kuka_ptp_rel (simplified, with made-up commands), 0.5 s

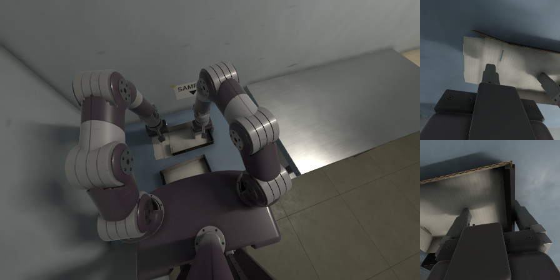R joints -17 42 27 91 3 19 9, 433 -74 13, 0 2 -100, 9 -100 -2, 94. L joints -7 35 26 98 0 22 11, 435 143 53, 0 0 -100, 8 -100 0, 0. Torso joints 735. Base. Camera 2 -15 771, 45 -11 -89, -23 -97 0

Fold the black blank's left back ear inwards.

R: GRIP(93.8)
L: PTP_REL {A1 2.02, A2 13.25, A3 -8.19, A4 -18.99, A5 0.32, A6 13.97, A7 -2.31}
